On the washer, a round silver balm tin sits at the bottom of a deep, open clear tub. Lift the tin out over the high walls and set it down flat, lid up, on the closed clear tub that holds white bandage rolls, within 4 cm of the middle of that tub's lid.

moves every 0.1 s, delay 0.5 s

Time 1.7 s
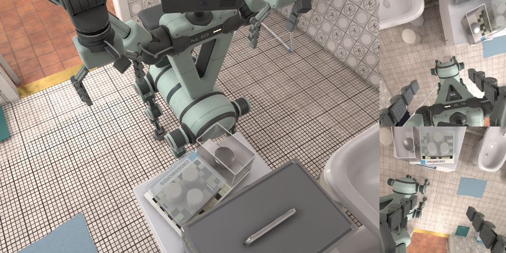C555 R456629362500600500414500449116e415602428 L555627407500600500414500449116e586592481

hold
R504501500500502500500e500501497
R510502499500505500493e500502492
R519504498500510500500e503502487
R527506497500514500488e506501484
R532507496500516500500e509501482
R534507496500517500489e511500481
R535507497500518499500e512500481
R535507497500518499495e513500481
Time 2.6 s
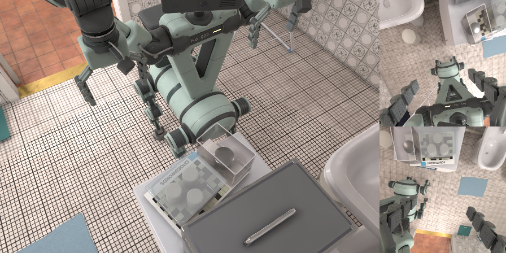C555 R459630361500600500411500454116e415602427 L555627407500600500414500449116e586592481

R535507496500518499500e515501480
R535507496500518499494e516501480
R535508497500518499500e517502480
R535508497500518499495e518502480
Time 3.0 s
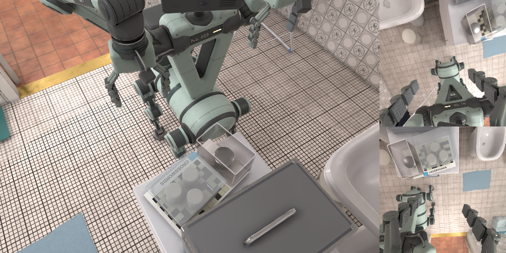C555 R473633360499600500403499478100e419602419 L555627407500600500414500449116e586592481

R534509496500517499500e519503481
R533510496500517499497e519504481
R533512496500518499500e518506480
R533513496500518499500e518506480
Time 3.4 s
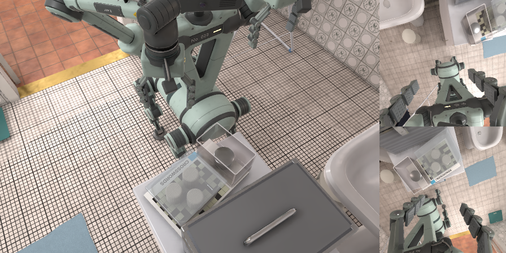C555 R489636358499600500400499505089e426602411 L555627407500600500414500449116e586592481

R531516497500518500500e518508481
R529519497500518500500e516510481
R526523498500517499500e512513480
R521526498500517499500e507515481
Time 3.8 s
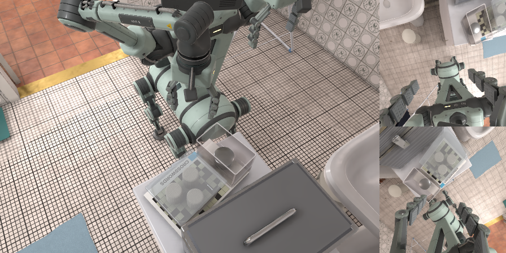C555 R504640357499600500405499532082e435603402 L555627407500600500414500449116e586592481

R513525499500514499500e502516483
R506519499500510499500e498512489
R502512500500506500500e497506495
hold
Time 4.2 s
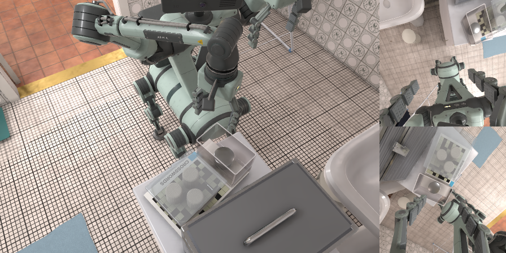C555 R517648355499600500418499557082e443606393 L555627407500600500414500449116e586592481

hold
hold
R501505497
R504512495
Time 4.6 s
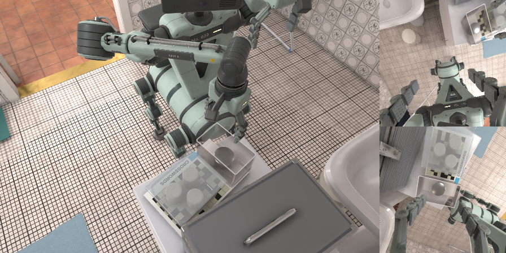C555 R522657355500600500430500571082e445612386 L555627407500600500414500449116e586592481

R506522494
R507530493e500514488
R504537495e497521483
R502540497e494519487
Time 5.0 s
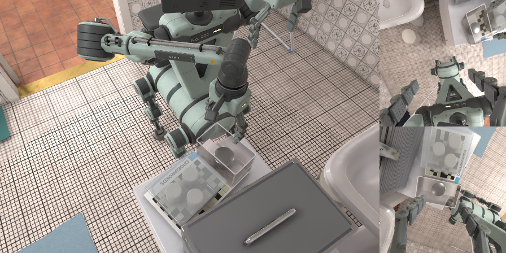C555 R522658355500600500431500572082e445612386 L555627407500600500414500449116e586592481

R501539499e495514491
R500536500e495512493
R500529500e496510494
R500523500
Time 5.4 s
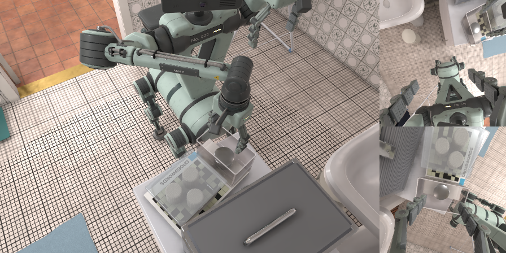C555 R525669352499600500431499572082e446616383 L555627407500600500414500449116e586592481

R500516500
R500511501
R500506500
R500502500
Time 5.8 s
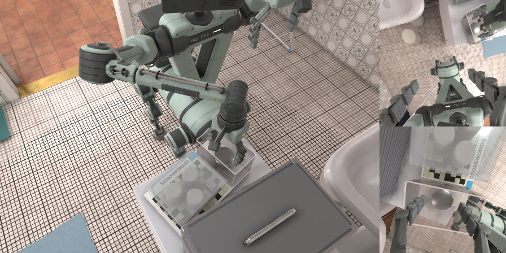C555 R525686352499600500431499572082e445623378 L555627407500600500414500449116e586592481

hold
R500499500500501499470
hold
R500500500500500500500
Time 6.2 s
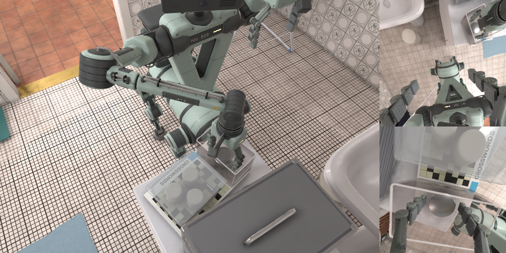C555 R525692352499600500430499572082e444625376 L555627407500600500414500449116e586592481

hold
hold
hold
hold
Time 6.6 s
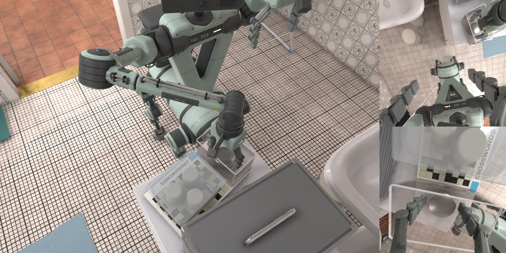C555 R525692352500600500431500573082e444625376 L555627407500600500414500449116e586592481

hold
R500500500500500500490
hold
hold
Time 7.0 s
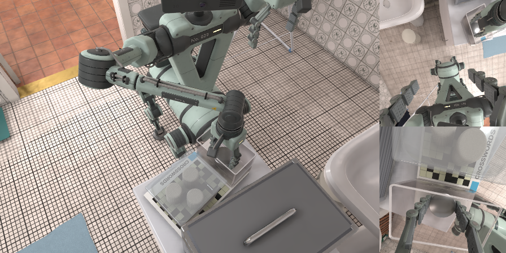C555 R525692352500600500431500572060e444625376 L555627407500600500414500449116e586592481

hold
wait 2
R500492500
R500482500
R500468500
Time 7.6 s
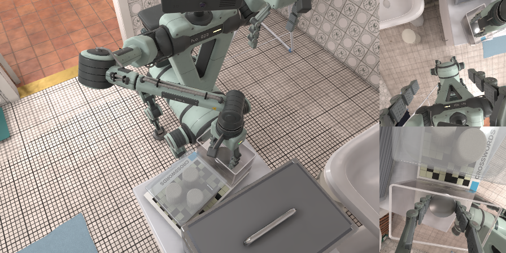C555 R525692352500600500431500572059e444625376 L555627407500600500414500449116e586592481

R500459500
R500454500e505487508
R500456500e507488507
R500466500e506490506
R500478500e505493505
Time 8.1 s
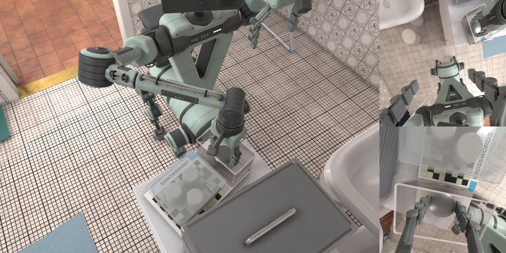C555 R525688352500600500431500572059e444624377 L555627407500600500414500449116e586592481

R501489500e503497502
hold
hold
hold
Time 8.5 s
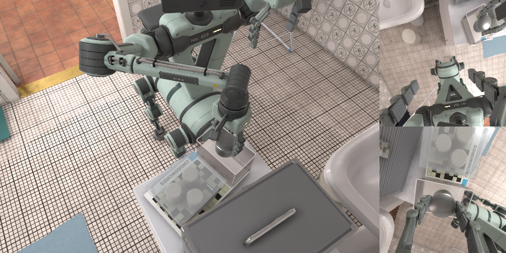C555 R525669352500600500431500572059e446618381 L555627407500600500414500449116e586592481

hold
R494500494
R487500487
R478500478
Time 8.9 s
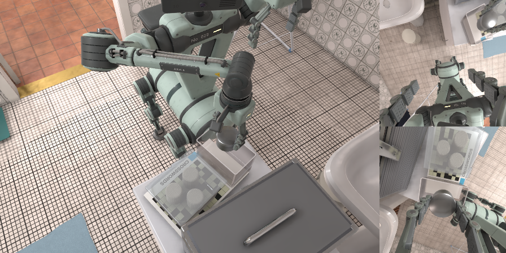C555 R525663352500600500431500572059e447616382 L555627407500600500414500449116e586592481

R471500471
R466500466
R465500465
R465502465499500501500e489512496
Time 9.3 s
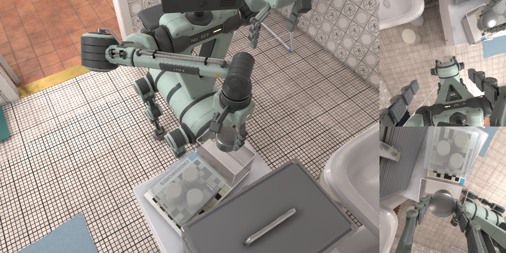C555 R524663351500600500431500572059e446617382 L555627407500600500414500449116e586592481

R468504467
R476507475
R485510485
R493511493
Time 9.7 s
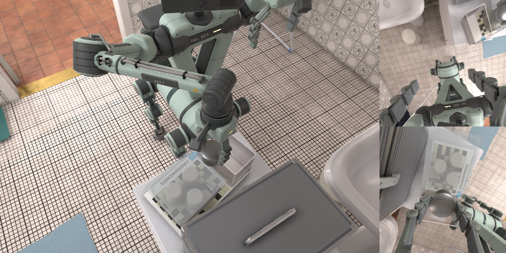C555 R513663339501600501431500572059e441620381 L555627407500600500414500449116e586592481

R498509498
R500504500
hold
hold
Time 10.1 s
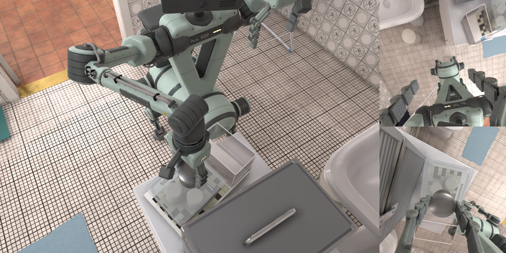C555 R499665325500600501431500572059e437625379 L555627406500600500414500449116e586592481

R500501500500500500530
hold
hold
hold
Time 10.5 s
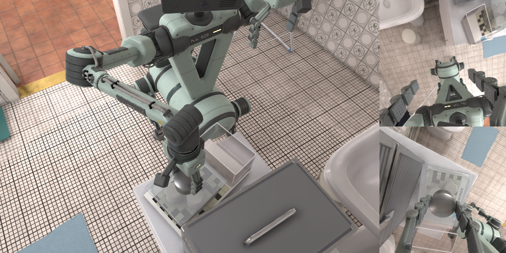C555 R497669323500600500431500572059e435626379 L555627407500600500414500449116e586592481

hold
hold
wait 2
R501498500
R501491500
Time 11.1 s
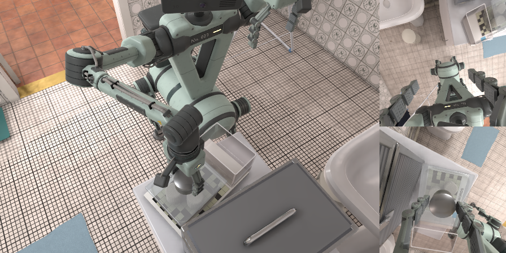C555 R497669323500600500431500572075e435626379 L555627407500600500414500449116e586592481

R500482501
R497471508
R495466517
R492471530
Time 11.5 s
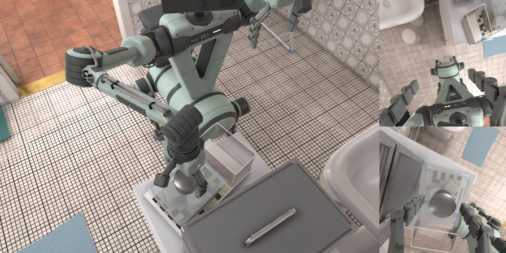C555 R497669323500600500431500572090e435626379 L555627407500600500414500449116e586592481

R490481538e477497512
R491489533
R493495522
R497499511
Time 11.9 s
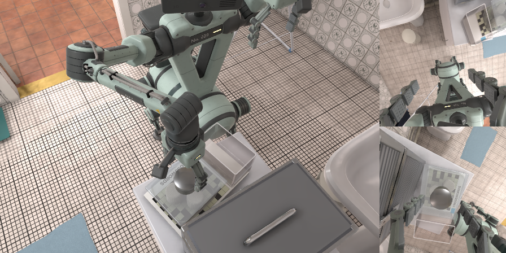C555 R496659326500600500431500572090e436623380 L555627406500600500414500449116e586592481

hold
hold
hold
hold
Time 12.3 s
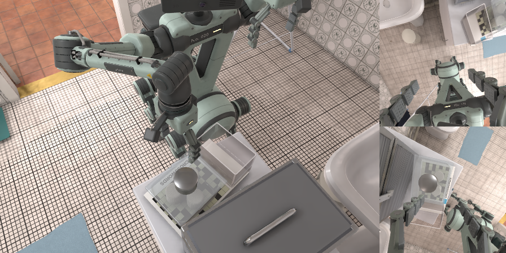C555 R493651340500600499431501572090e428621385 L555627407500600500414500449116e586592481

R500500500
hold
hold
hold
